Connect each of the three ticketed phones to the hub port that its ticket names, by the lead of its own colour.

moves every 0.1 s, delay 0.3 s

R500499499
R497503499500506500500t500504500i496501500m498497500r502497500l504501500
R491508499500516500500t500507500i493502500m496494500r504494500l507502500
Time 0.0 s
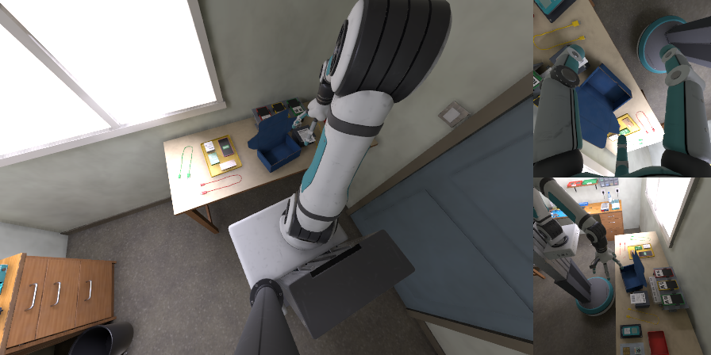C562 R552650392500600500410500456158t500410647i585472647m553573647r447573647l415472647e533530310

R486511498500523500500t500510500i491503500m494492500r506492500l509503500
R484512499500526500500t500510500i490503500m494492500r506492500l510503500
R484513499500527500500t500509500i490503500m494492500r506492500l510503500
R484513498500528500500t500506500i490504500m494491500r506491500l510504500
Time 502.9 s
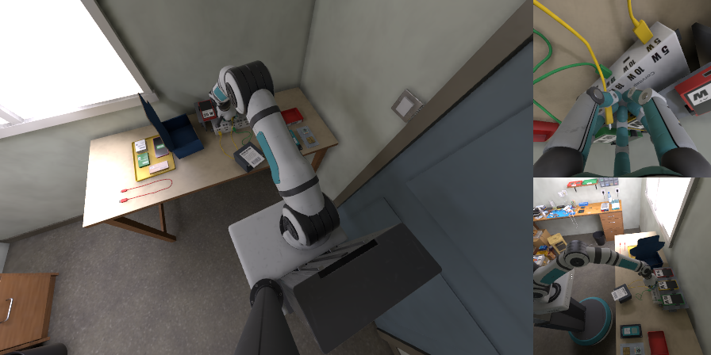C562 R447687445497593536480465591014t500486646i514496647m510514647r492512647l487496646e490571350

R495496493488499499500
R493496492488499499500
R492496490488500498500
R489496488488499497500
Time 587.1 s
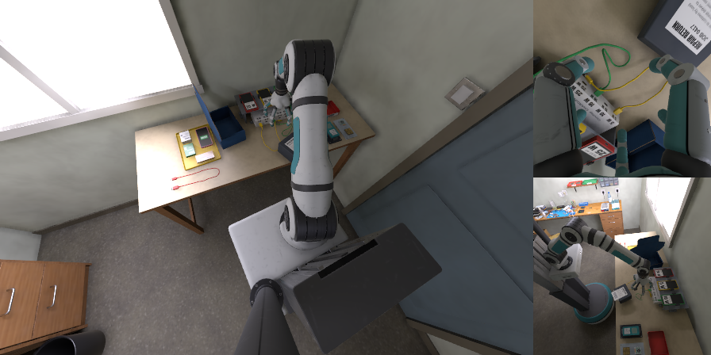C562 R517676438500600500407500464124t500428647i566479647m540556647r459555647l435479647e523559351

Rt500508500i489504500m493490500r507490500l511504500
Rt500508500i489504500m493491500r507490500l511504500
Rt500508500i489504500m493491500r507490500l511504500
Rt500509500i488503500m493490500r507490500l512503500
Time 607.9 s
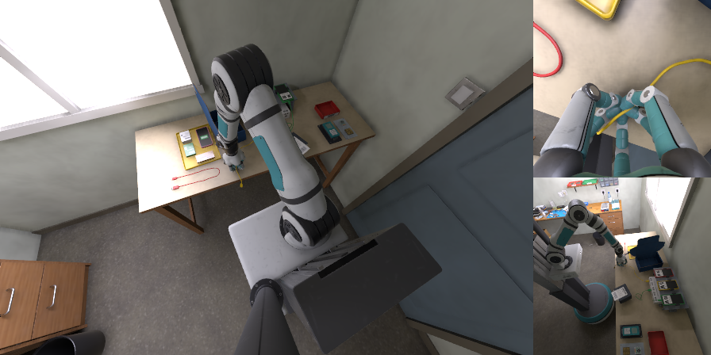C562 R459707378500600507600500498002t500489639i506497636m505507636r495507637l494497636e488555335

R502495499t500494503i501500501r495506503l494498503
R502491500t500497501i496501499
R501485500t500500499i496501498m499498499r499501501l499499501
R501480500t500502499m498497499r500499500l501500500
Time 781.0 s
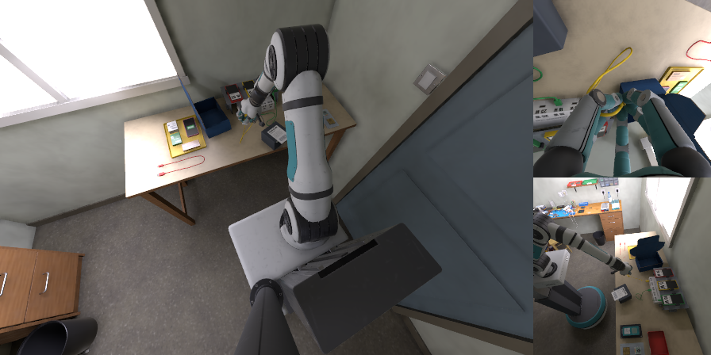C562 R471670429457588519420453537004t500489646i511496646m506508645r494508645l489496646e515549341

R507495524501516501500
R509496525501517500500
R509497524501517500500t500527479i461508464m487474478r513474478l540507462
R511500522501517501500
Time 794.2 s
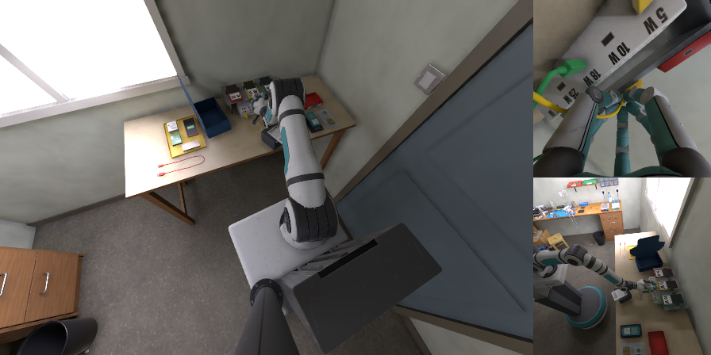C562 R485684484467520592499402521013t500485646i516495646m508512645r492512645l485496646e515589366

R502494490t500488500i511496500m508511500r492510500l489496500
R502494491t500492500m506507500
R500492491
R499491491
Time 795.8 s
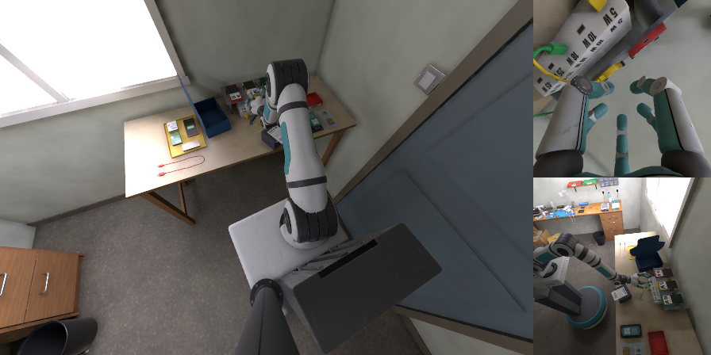C562 R482671471467520592499402521050t500467647i531490647m520526646r481526646l469490647e513573359

R504499502498502499500
R507499504495503497500
R508498505494503496500
R508499505493504496500
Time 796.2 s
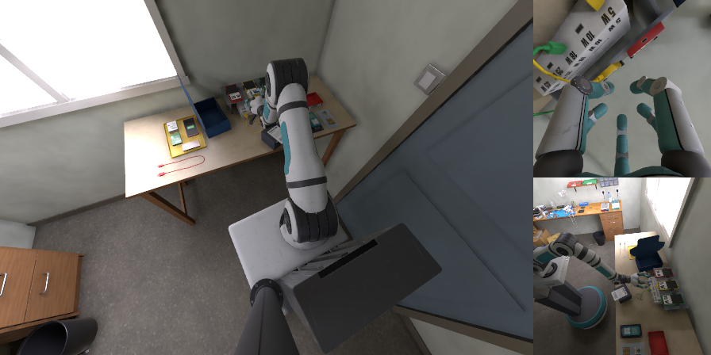C562 R482671471469521593499402522050t500467647i531490647m520526646r481526646l469490647e513572359

R509499504491504495500
R509498503489504494500
R510498501487504494500
R509498498486504494500
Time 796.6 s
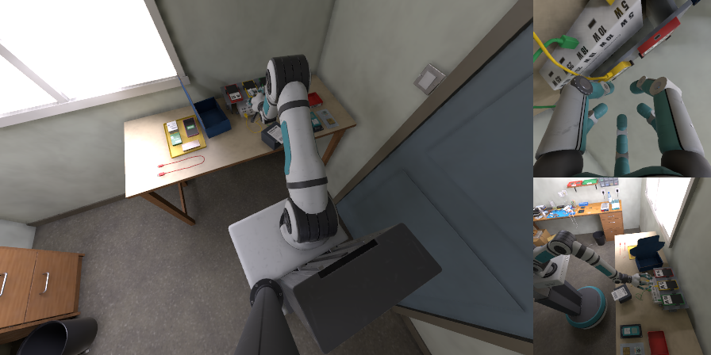C562 R485672473474531591495405531050t500467647i531490647m520526646r481526646l469490647e513570358

R507497493484503494500
R504496488482501495500
R502494483481499495500
R500492480481498495500
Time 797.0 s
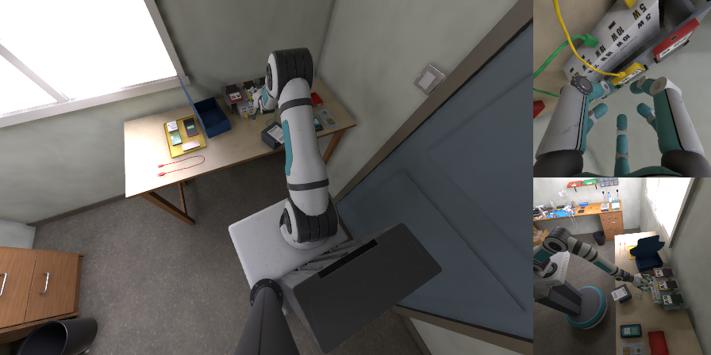C562 R489672473484553583488415552050t500467647i531490647m520526646r481526646l469490647e513563353

R497490479484497496500
R495490479486496497500
R494490479487495498500
R493486477487493498500
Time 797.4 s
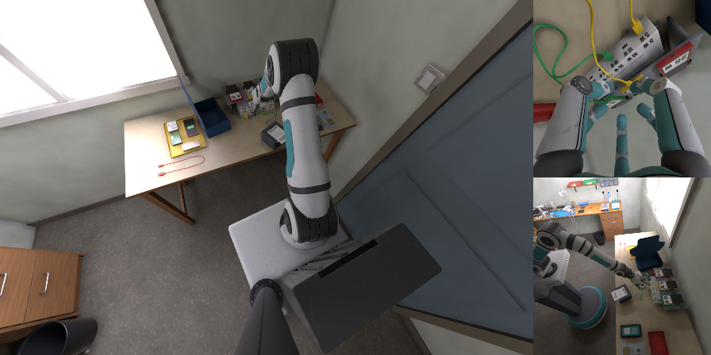C562 R489670465486574566481433571050t500467647i531490647m520526646r481526646l469490647e514556348

R491482474487490498500
R490480474488489498500
R491479478491489497500
R493479482494488497500
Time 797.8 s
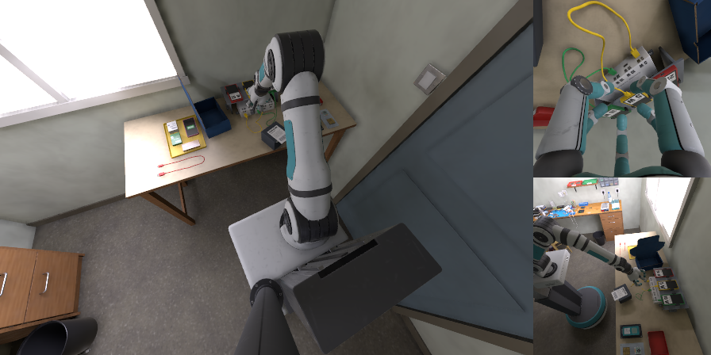C562 R486665456484584551473446580050t500467647i531490647m520526646r481526646l469490647e514552344

R494480485496488497500
R495484484497488496500
R496487483498488496500
R498492480497488496500
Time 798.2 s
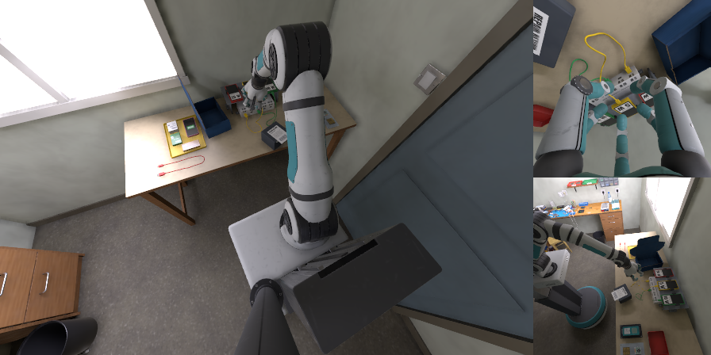C562 R482656446479591537455458579050t500467647i531490647m520526646r481526646l469490647e515546338

R499495477496487495500
R500499474496487494500
R501502472496487495500
R502505469495486495500
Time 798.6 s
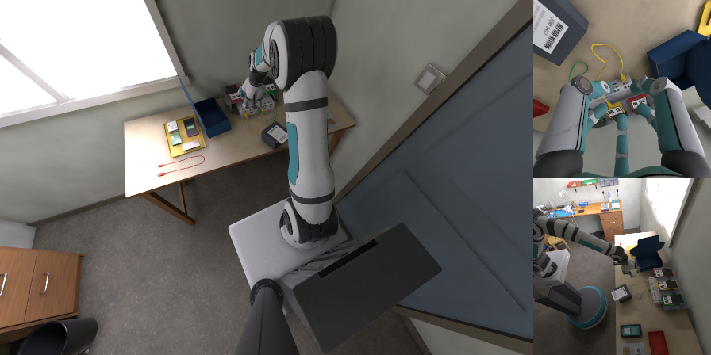C562 R480653439479593530441464572050t500467647i531490647m520526646r481526646l469490647e515543334

R503507467494485494500
R504509466494485494500
R505510464494485494500
R506512463494485494500
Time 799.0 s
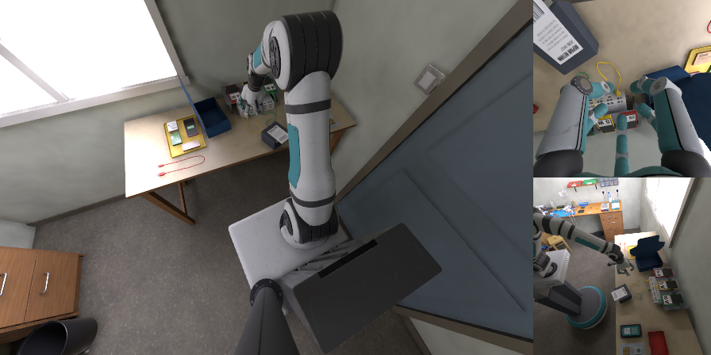C562 R480655424483597518422475558050t500467647i531490647m520526646r481526646l469490647e515540329

R506514464494485494500
R506514466495485494500
R506515467496485494500
R507515469496485494500
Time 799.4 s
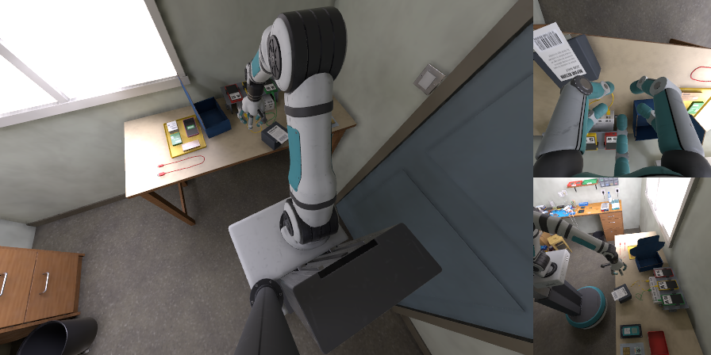C562 R482660409488599507409487540050t500467647i531490647m520526646r481526646l469490647e514538326

R507515472497485494500
R506514474498485495500
R506514476499485495500
R506513478500486495500
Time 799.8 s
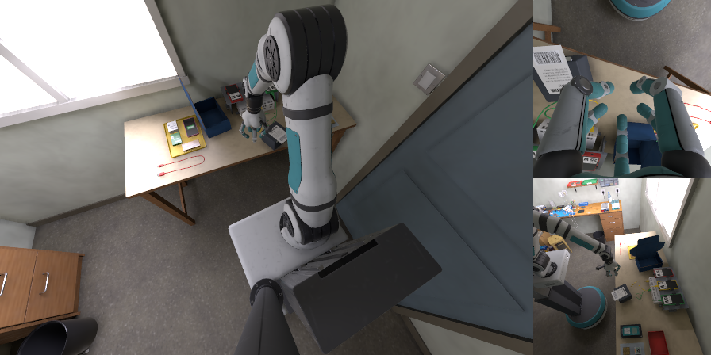C562 R485666397496600500403496522050t500467647i531490647m520526646r481526646l469490647e513537324

R506513480500486496500
R505512483500487496500
R505511485501488497500
R504509487501490497500
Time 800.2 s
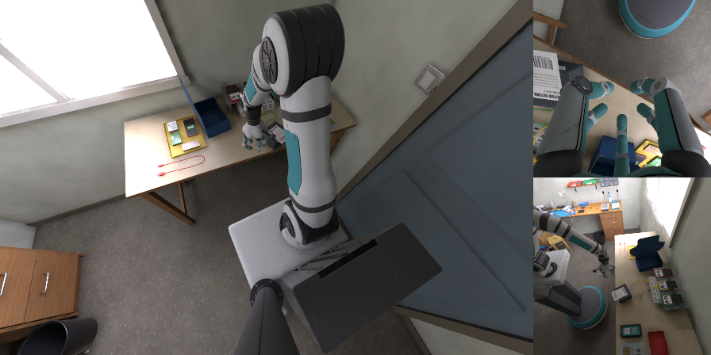C562 R488673386504600499400504498050t500467647i531490647m520526646r481526646l469490647e512536322

R503507489501492498500
R502506490500493498500
R502506491500493499500
R502505493501494499500
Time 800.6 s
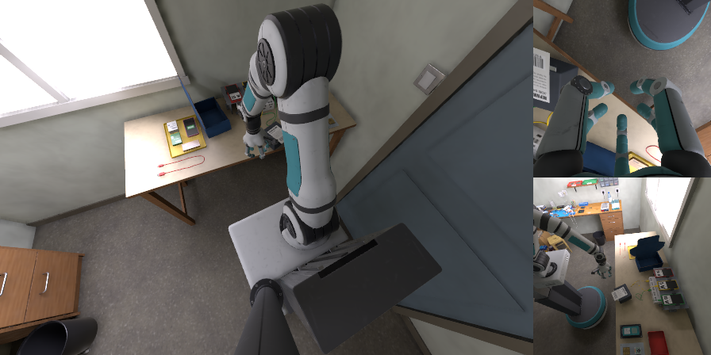C562 R489678380508600501402508482050t500467647i531490647m520526646r481526646l469490647e510536321

R502504494501495499500
hold
hold
hold
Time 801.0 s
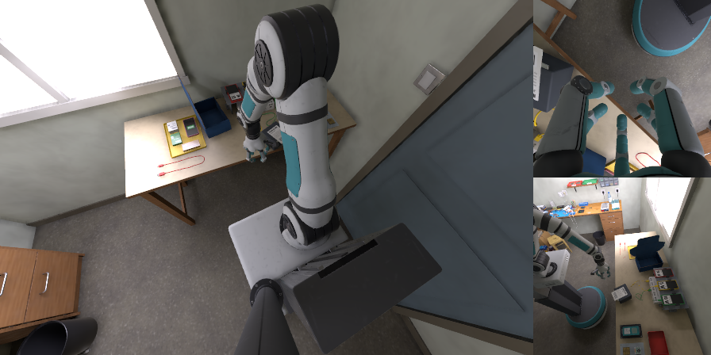C562 R489680378510599503404510474050t500467647i531490647m520526646r481526646l469490647e510536321

hold
R502499499
B502505500
B505512500
B508521500
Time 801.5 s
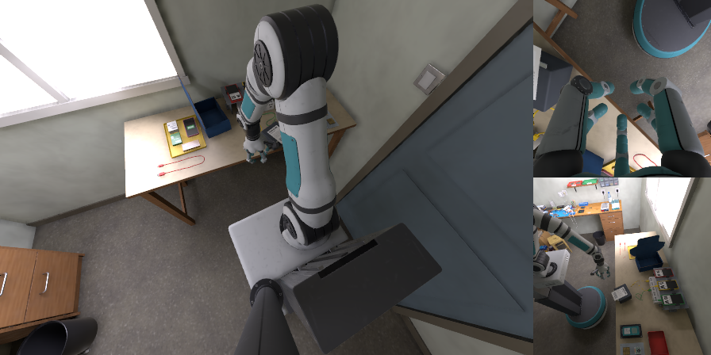C562 R489680377510599503404511473050t500467647i531490647m520526646r481526646l469490647e509536321

B512528500
B515536500
B517542500
B520548499
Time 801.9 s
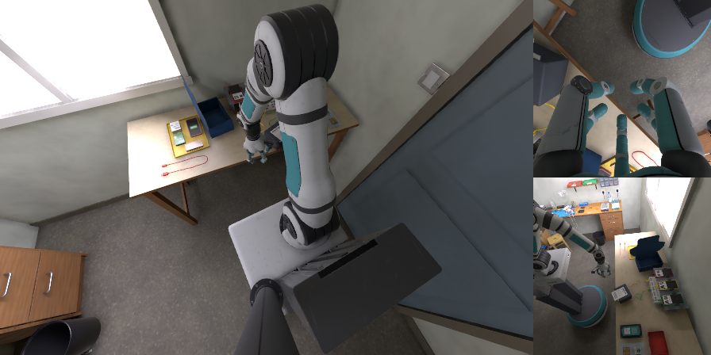C562 R489680377510599503404510473050t500467647i531490647m520526646r481526646l469490647e510536321

B522553499
B524558500
B525561500
B526564499
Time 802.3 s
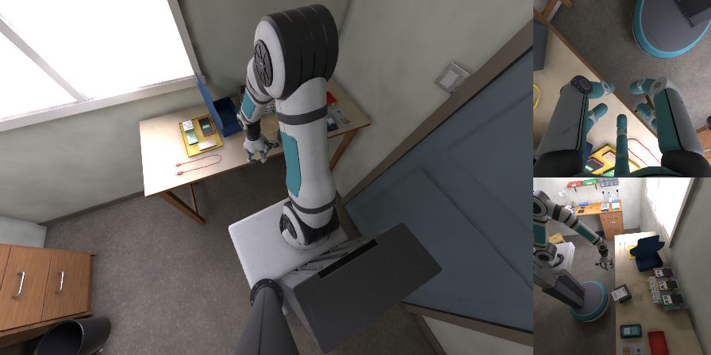C562 R489680377510599503404510473050t500467647i531490647m520526646r481526646l469490647e509536321

B527565499
B527566500
B527565500
B526563500
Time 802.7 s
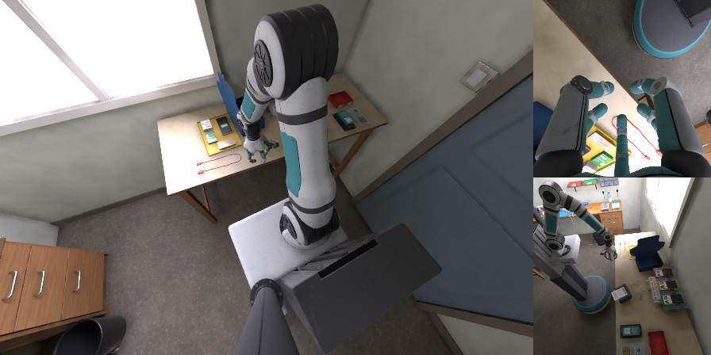C562 R489680377510599503404511473050t500467647i531490647m520526646r481526646l469490647e509536321

B525561499
B524558499
B522553500
B520548500
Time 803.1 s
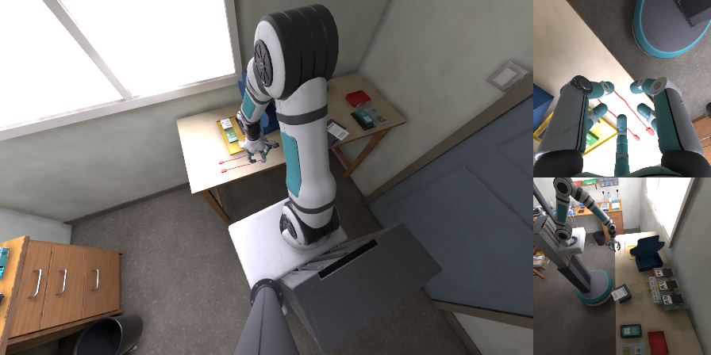C562 R490680377510599503404511473050t500467647i531490647m520526646r481526646l469490647e510536321

B517542500
B514535500
B511528500
B509520499
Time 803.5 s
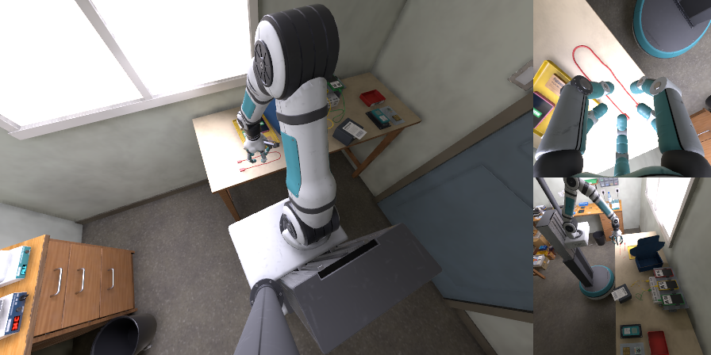C562 R490680377510599503404511473050t500467647i531490647m520526646r481526646l469490647e510536321

B506512500
hold
hold
hold
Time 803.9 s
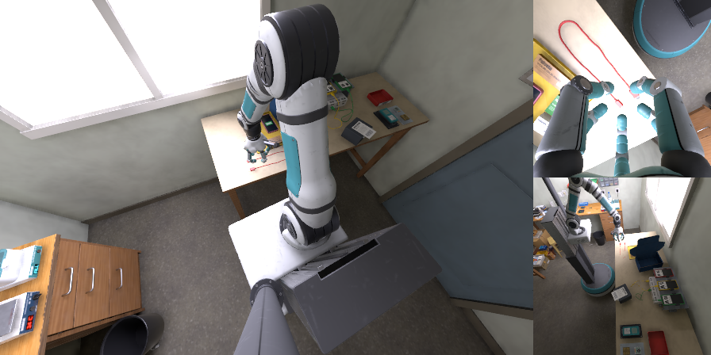C562 R490680377510599503404511473050t500467647i531490647m520526646r481526646l469490647e511536321

hold
hold
R500508497500499500500
R501518493500498500500
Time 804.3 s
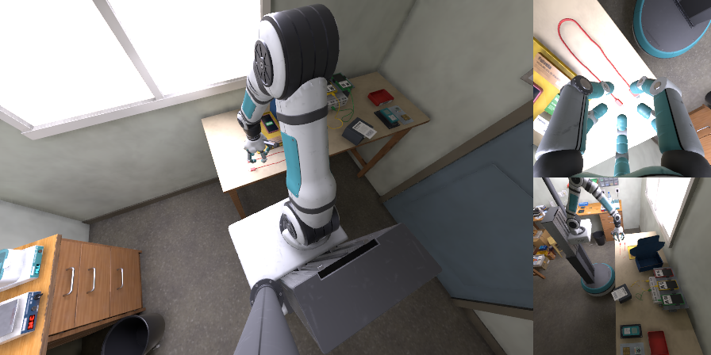C562 R489680377510599503404510473050t500467647i531490647m520526646r481526646l469490647e509536321

R502527491500497500500
R501530490500497500500
R501528490500497500500
R501522492500497501500
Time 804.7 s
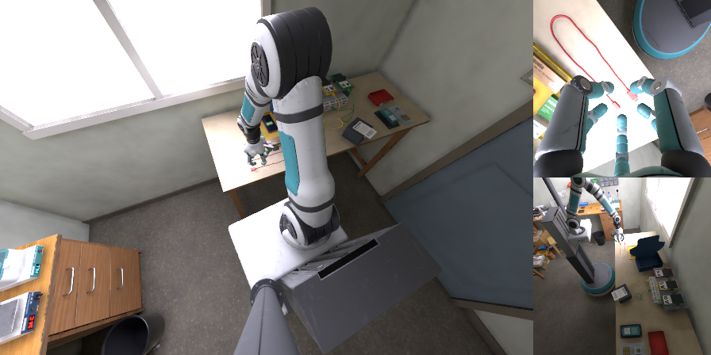C562 R489687375510599503405511470050t500467647i531490647m520526646r481526646l469490647e507539325

R501511495
hold
R501499500501500500500
hold
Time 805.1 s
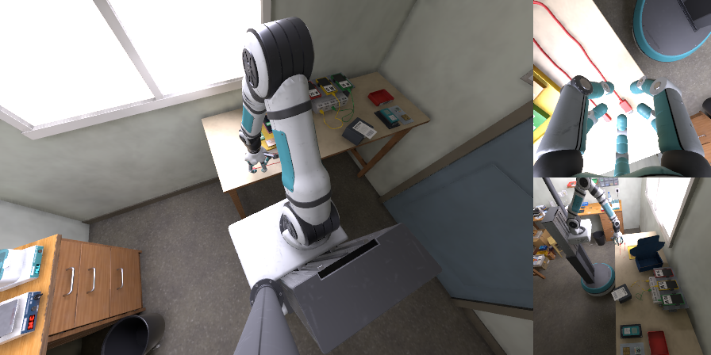C562 R489697372510599503406510467050t500467647i531490647m520526646r481526646l469490647e504543330

hold
hold
hold
hold
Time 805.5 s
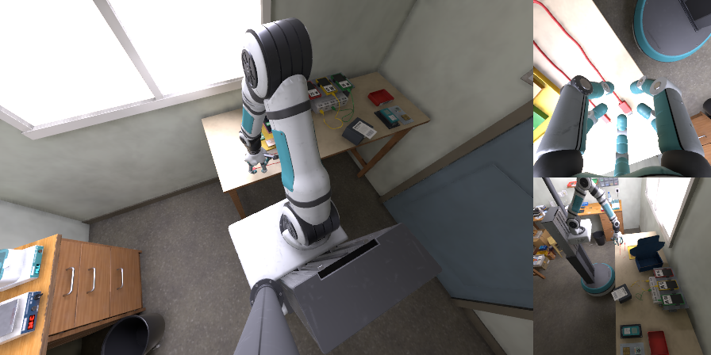C562 R489697372510599504406511467050t500467647i531490647m520526646r481526646l469490647e504543330

hold
R502499500
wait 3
R499506505
R498512510
R498514510
R499513507t500502500i498501500m499500500r501499500l502500500
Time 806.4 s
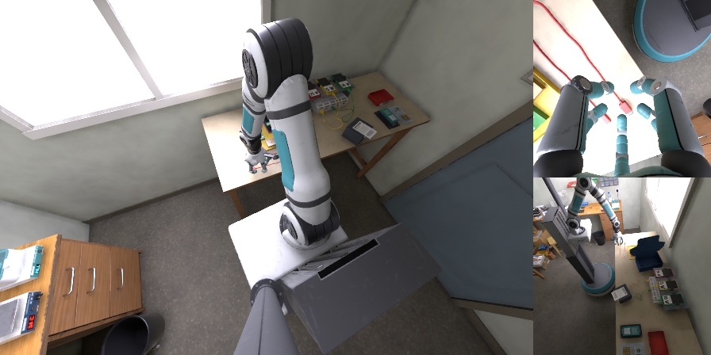C562 R490697372510599504406511467050t500467647i531490647m520526646r481526646l469490647e504543330

R500512503t500505500i495502500m497497500r503497500l505501500
R501510501
R501506500i497501500m498497500r502497500l503501500
Rt500505498i492502497m496494498r504494498l508503497
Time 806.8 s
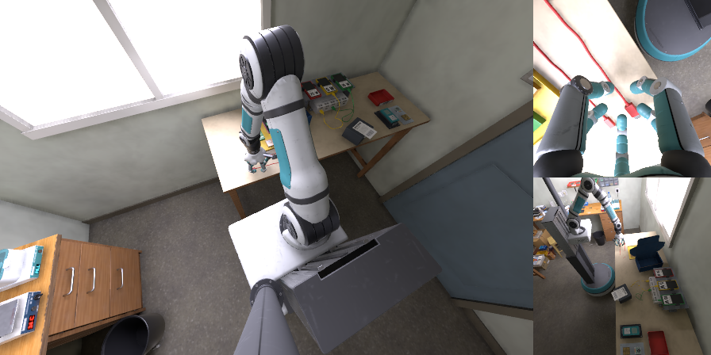C562 R488703376510599503406511467048t500468646i530490647m519526646r481526646l469490647e501549336

Rt500500501i499500500m499499501r500499501l500501500
Rt500499500i501500500r500500501l499500500
Rt500498501r499502501
Rr499502501
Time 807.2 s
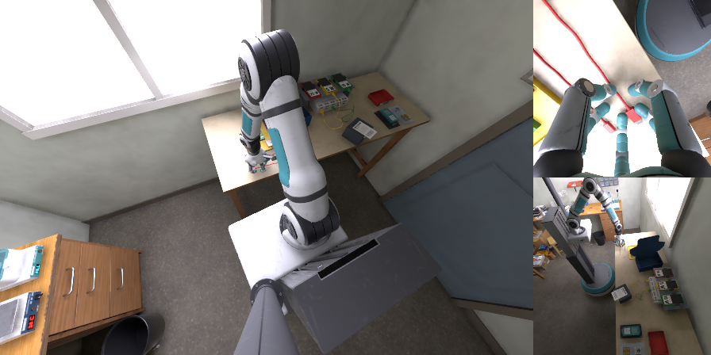C562 R488706376510599504406510467039t500473646i526492646m517523646r484522646l474491646e501550337

Rt500502500i499500500l501500500
Rt500505500i495501500l505501500
Rt500508500i492502500r500501500l508502500
Rt500510500i490503500l510503500
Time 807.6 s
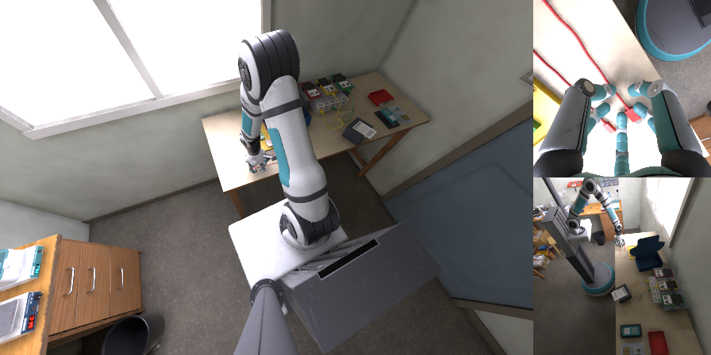C562 R488706376510599504406510467038t500472647i526492646m516521646r484521646l474492646e501550337

Rt500503500i498501500m499499500r501499500l502501500
Rt500501498i497501497m496495498r504495498l502501497
Rt500501497i496501496m494493497r506493497l504501496
hold
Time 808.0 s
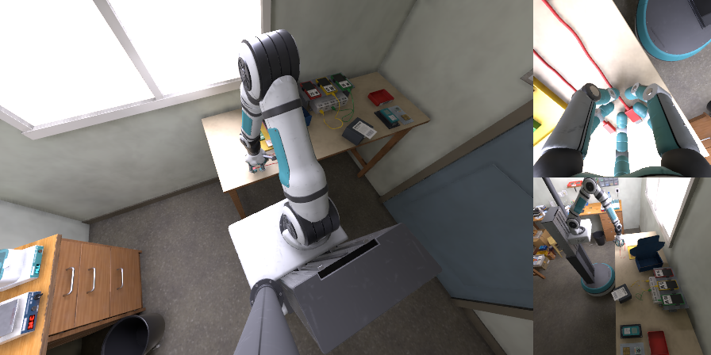C562 R488706376510599504406510467032t500482647i518494647m516521646r484521646l482494647e501550337

Rt500504498i495502498m494493497r506494497l505502498
R501499499
Rt500502500m494496498
Rm494498498
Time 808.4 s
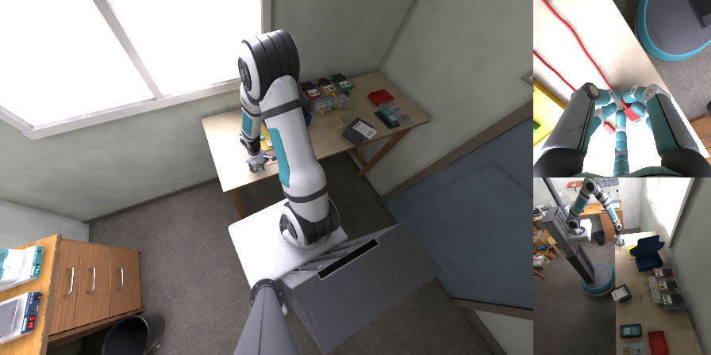C562 R488706376510599504406510467024t500483644i514495643m514515645r485516645l485495643e500550337

Rr506498498
Rt500501500m494498498l501500500
Rr506498498
Ri499500500
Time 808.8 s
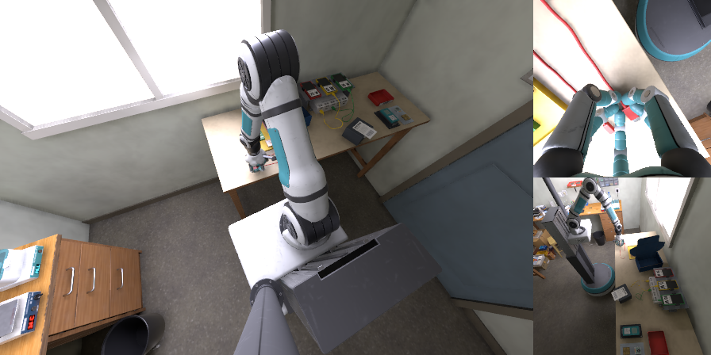C562 R488706376510599504406511467021t500485644i512496642m514513645r485514644l487496642e500550337

Rt500501500r507498498
Rl501500500
Rt500501500m493498498r507497498
Rt500501500i499500500m493497498
hold
Rt500502499m493497497l501500500
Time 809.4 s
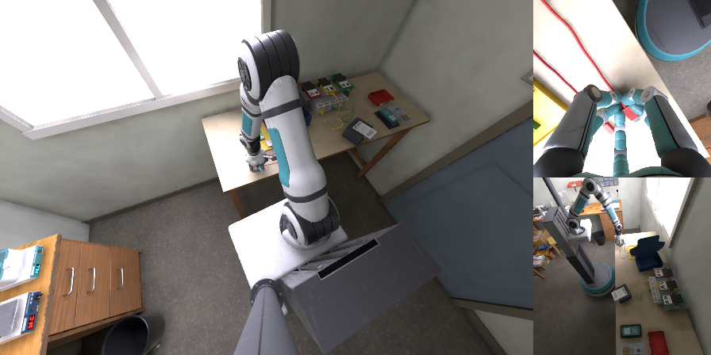C562 R488706376510599504406511467019t500486644i511496642m514513645r486513644l488496642e500550337

Ri499500500
hold
hold
Ri499500500l501500500
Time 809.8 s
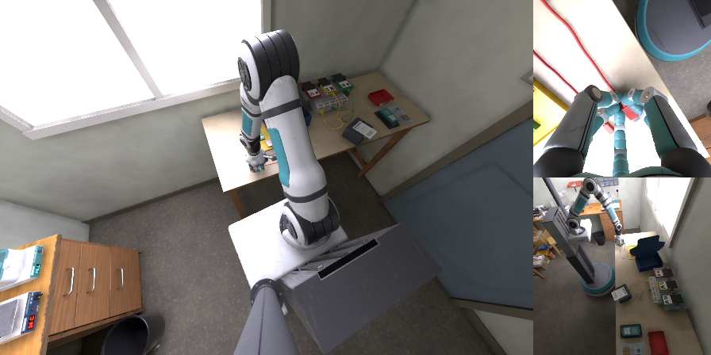C562 R488706376510599504406511467018t500486644i511496642m514512645r486512645l489496642e500550337

Rr507498498
hold
hold
Rr508497497
hold
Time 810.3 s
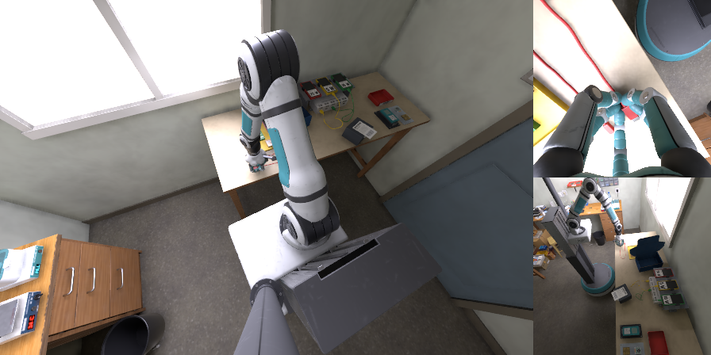C562 R488706376510599504406511467018t500487644i510497643m514512645r486512645l489496643e500550337

hold
hold
hold
hold
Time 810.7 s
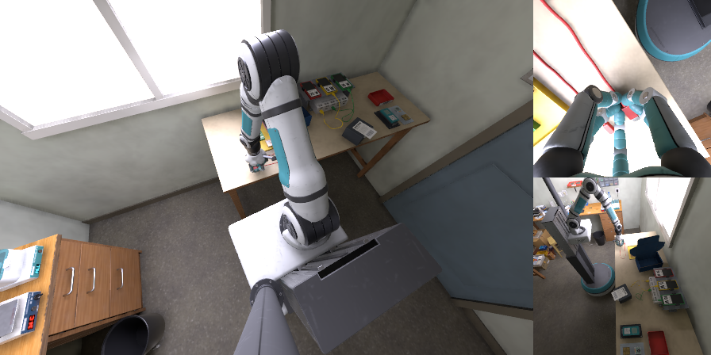C562 R488706376510599504406511467017t500487644i510497643m514512645r486511645l489497643e500550337

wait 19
R501500499
hold
R501500500
R501500500
R501501500
hold
R501502499m492498498
R502503499
R502503499
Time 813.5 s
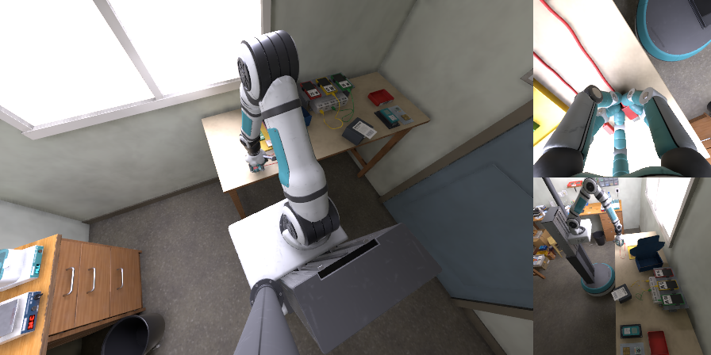C562 R488706376510599504406510467017t500486644i510497643m514511644r486511644l490496643e500550338

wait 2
R502501500r507499498
R502500500
R501498499
R501496499
R502494499
R502493500i499501499
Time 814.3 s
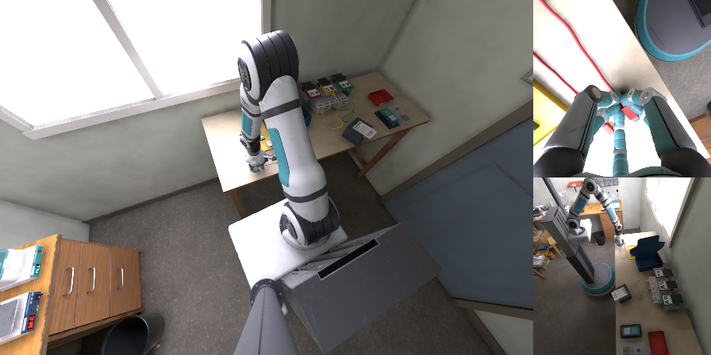C562 R488706376510599504406510467017t500486644i510497643m514511645r486511645l490496643e500550338

R501492500
R500492500t500502500l501501500
R501494499i499500500
Rm492498497
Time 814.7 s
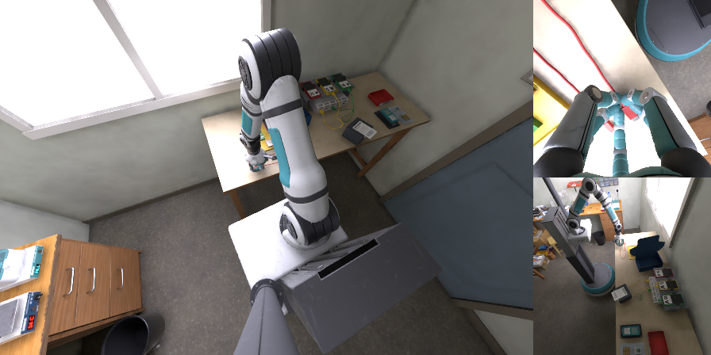C562 R488704376510599504406511467017t500487644i510497643m514511645r486511645l489496643e501549336

Rt500502499i498500500r508498497l502500499
Rm492497497r508497497
hold
Rt500502499
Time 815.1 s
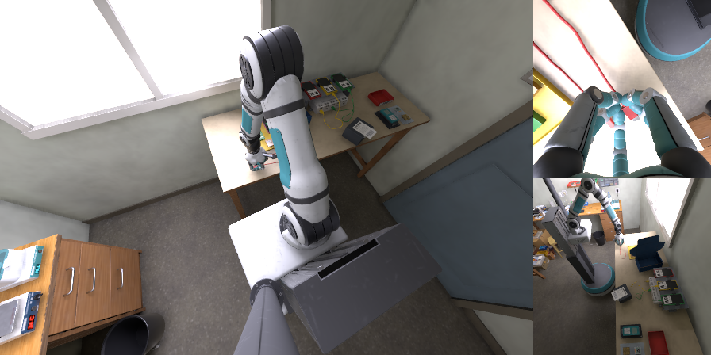C562 R488702376510599504406511467016t500487644i509497643m514511645r486511645l490497643e502547335

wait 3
R500499500
B500499500
R499500500 B499498500
R499500499 B499497500
R498499499 B499497500
R497499499 B499496500
